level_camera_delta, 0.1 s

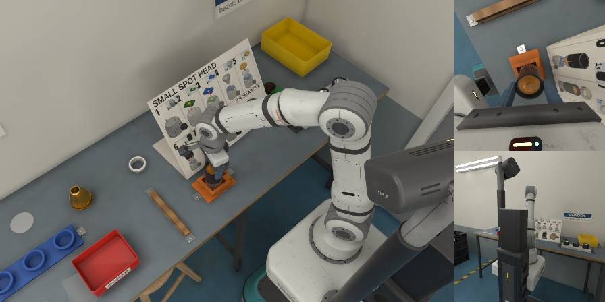R -35 1019 632, -1 100 0, -48 -1 87, 56. Base. Camera 1120, 1 83 56, 100 -1 0

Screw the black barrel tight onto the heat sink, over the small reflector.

R500501499499556500490 B500500500
